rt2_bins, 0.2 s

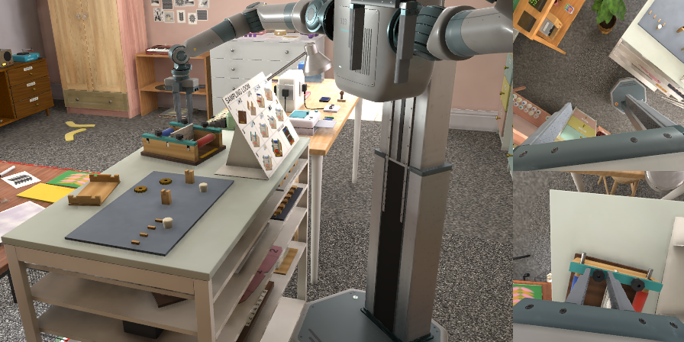R 417 -720 105, -1 1 -100, -66 75 1, 38. L 384 418 496, 0 0 -100, 0 -100 0, 128. Base. Camera 1022 1210 698, -40 -84 -38, -90 44 -2

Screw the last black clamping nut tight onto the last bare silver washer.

0 128 128 128 128 127 207 178 128 128 128 128 128 128 0 128 128 128
